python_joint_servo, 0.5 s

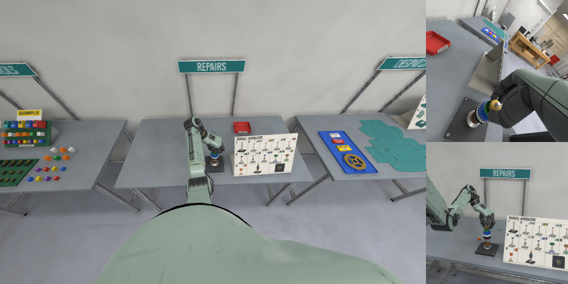R joints 9 32 73 -38 -113 95, 624 -207 191, 0 0 -100, -45 -89 0, 25, tips 19 32 149, 31 74 150, 8 79 149, -14 48 79. Torso joints 839. Base. Head -18 51. Camera 102 -24 954, 60 -20 -78, -31 -95 0
arm.servo_j([0.150, 0.561, 1.269, -0.669, -1.964, 1.663])
arm.gripper.move(0.025)
arm.move_thumb(0.019, 0.032, 0.149)
arm.move_index(0.031, 0.074, 0.150)
arm.move_middle(0.008, 0.079, 0.149)
arm.move_ring(-0.014, 0.048, 0.079)
torso.move(0.839)
base.move(0.000, 0.000, 0.000)
head.move(-0.317, 0.890)

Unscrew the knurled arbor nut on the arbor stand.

arm.servo_j([0.148, 0.488, 1.393, -0.679, -1.873, 1.452])
arm.gripper.move(0.007)
arm.move_thumb(0.021, 0.043, 0.147)
arm.move_index(0.030, 0.070, 0.149)
arm.move_middle(0.008, 0.072, 0.148)
arm.move_ring(-0.014, 0.049, 0.074)
